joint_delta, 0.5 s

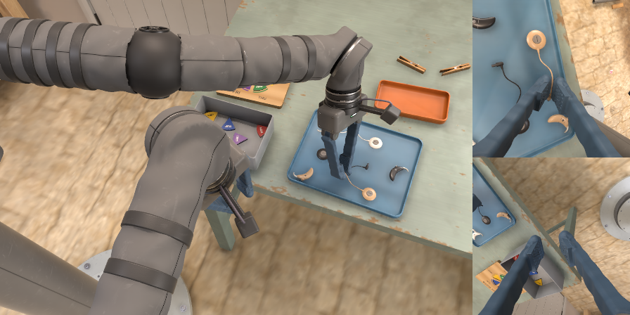R joints 90 7 -86 88 -125 99 -88, 518 116 196, 11 19 -98, -65 -73 -21, 22. L joints 90 -6 128 44 59 91 -104, 706 252 51, 9 -44 -89, -62 -73 30, 2. Camera 618 -165 858, -14 47 -87, 99 12 -10

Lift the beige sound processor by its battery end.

R364408564334371406823499 L464557487489615625342498
